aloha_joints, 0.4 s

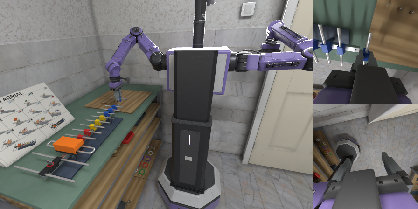R joints 81 104 126 123 -16 -144 79, 322 -442 1066, 0 0 -100, 0 -100 0, 94. L joints 135 38 -108 136 91 -68 -65, -70 504 900, 0 0 -100, 100 0 0, 17. Torso joints 707. Base. Camera -890 -49 1315, 84 29 -45, 29 -95 -5
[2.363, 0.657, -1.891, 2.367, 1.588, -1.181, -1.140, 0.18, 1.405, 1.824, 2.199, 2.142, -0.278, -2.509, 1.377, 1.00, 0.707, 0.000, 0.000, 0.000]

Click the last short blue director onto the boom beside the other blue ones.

[2.405, 0.770, -1.976, 2.323, 1.609, -1.203, -1.202, 0.00, 1.404, 1.823, 2.200, 2.140, -0.276, -2.512, 1.379, 1.00, 0.706, 0.000, 0.000, 0.000]
